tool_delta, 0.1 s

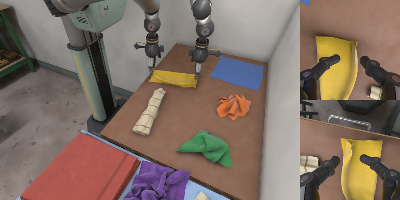R 5 548 809, 0 100 0, 19 0 98, 34, tips 0 -27 145, 23 103 129, 0 25 147, -23 102 129. L 231 548 754, 1 100 0, -19 0 -98, 34, tips 0 27 145, 23 -102 129, 0 -25 146, -23 -102 129. Base. Camera 1429, -1 70 71, 100 2 0

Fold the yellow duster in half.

R500500507500500501501t500500500i500500500m500500500r500500500 L499502507500500501501t500500500i500500500m500500500r500500500 B500500500
